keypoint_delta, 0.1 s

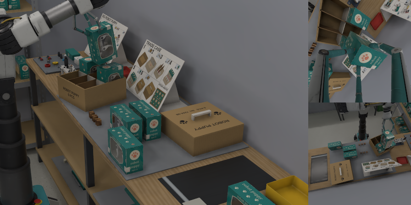R -307 656 2334, 39 86 34, 72 -51 48, 63, tips 0 -25 196, 40 16 199, -40 19 199. Base. Camera 1044, 0 41 91, 100 -1 0

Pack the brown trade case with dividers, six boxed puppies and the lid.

R496501520512491517482503511t500503500i477494496m526494496 B500500500
